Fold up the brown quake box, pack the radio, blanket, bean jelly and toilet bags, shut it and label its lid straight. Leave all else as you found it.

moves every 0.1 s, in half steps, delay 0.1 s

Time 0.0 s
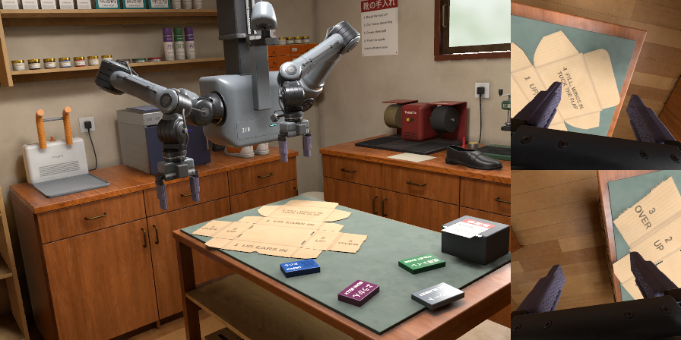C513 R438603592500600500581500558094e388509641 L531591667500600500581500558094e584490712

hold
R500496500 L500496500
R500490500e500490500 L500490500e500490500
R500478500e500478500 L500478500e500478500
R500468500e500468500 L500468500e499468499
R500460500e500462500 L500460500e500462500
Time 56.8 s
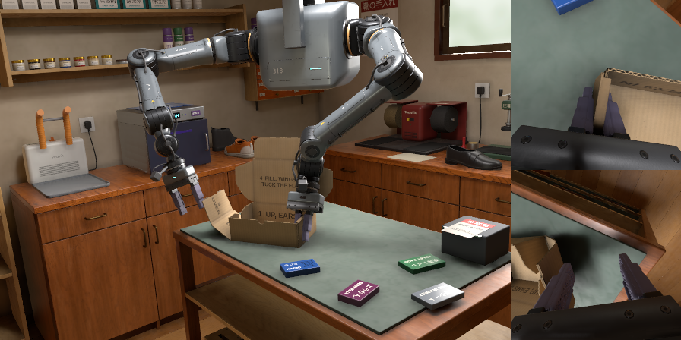C513 R445614611531594486414534539065e405502677 L524629570480589460410499544014e590520562

hold
hold
hold
hold
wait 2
R533500497501502501500 L502526496
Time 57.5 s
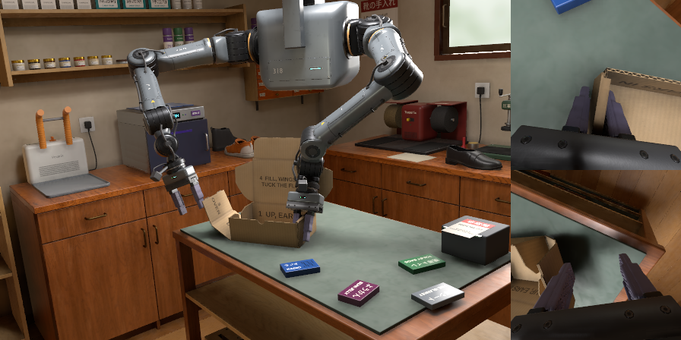C513 R445614611531594486414534539065e405502677 L523629570479589460410499544021e590520562

R563496488501506504500 L502520496
R573482478500504511500 L502516496
R567468472498502521500 L499510496486500505500
R569472468496502523500 L500506497
R570488467495502521500e537498419 L499502499489500505490
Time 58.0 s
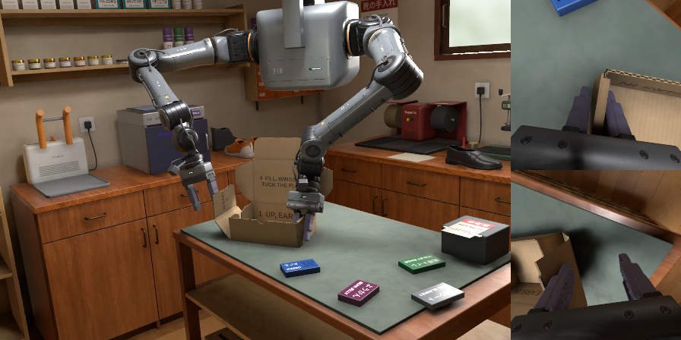C513 R458610607522596485413526541065e408502668 L523628570479589459410499544021e590520562

R567506470494502525500e548504408
R563516471492502529500 L500506500
R552518473489504532500
R538518476486504532500
R518534481481504526500
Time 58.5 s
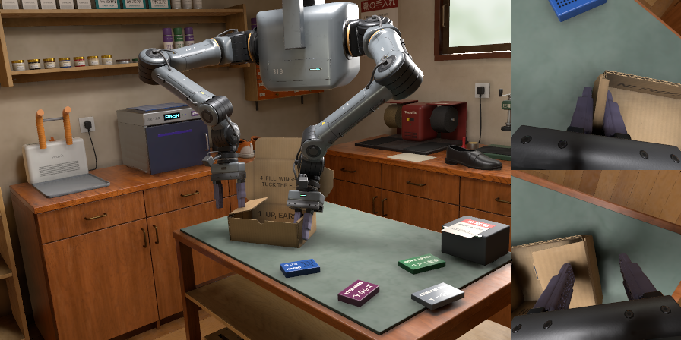C513 R476611598496597476410507543065e422504645 L523628570478587456410499544014e590520562

R502552482475502518460
R489564486474500516460 L501508501496500501497
R486560488475500515460e520540495 L501508501496500501497
R492538494484500509500 L501508501496500501497
R493514498494500503460
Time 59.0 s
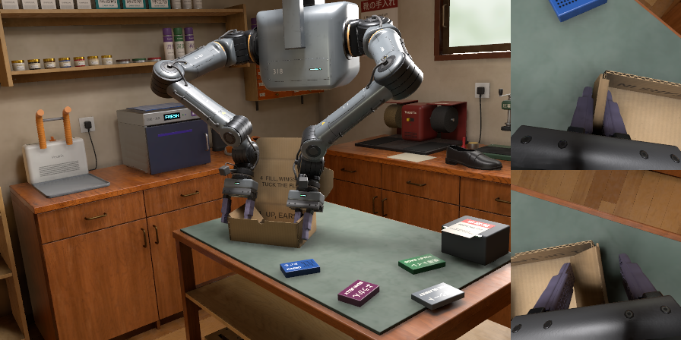C513 R477623593479587456410500543059e431514638 L523628570478587456410499544014e590520562

R496504501499500501465
hold
hold
hold
hold
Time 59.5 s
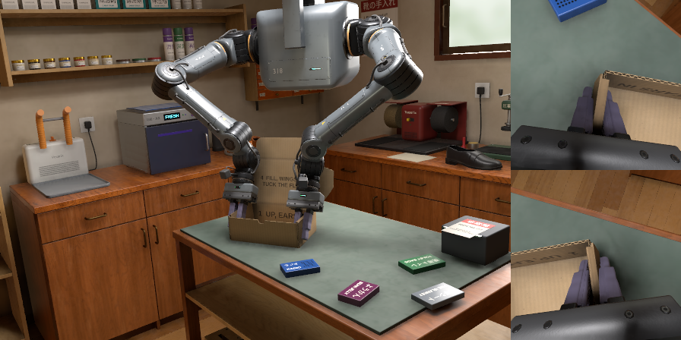C513 R477624593478586453410501544015e432515638 L523628570478587456410499544014e590520562

R497500500501500501494
hold
hold
R499502501
hold
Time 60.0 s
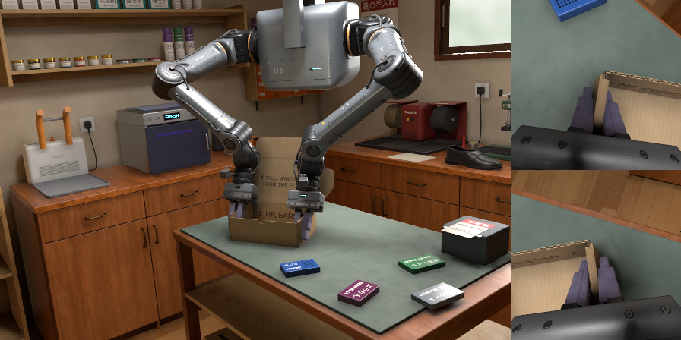C513 R477624593478586454410500544014e432515637 L523628570478587456410499544014e590520562

hold
hold
hold
hold
hold
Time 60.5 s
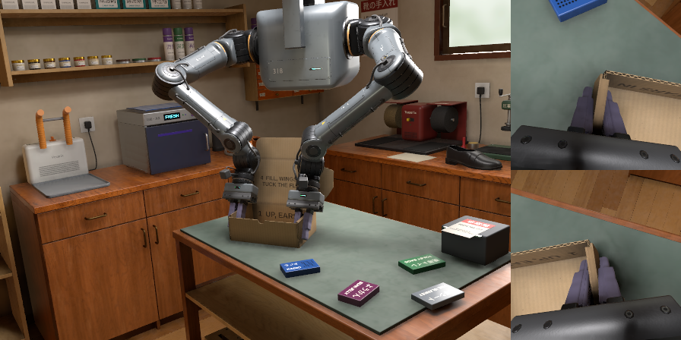C513 R476624593478586454410500544014e432515637 L523628570478587456410499544014e590520562

hold
hold
R500500500
hold
hold
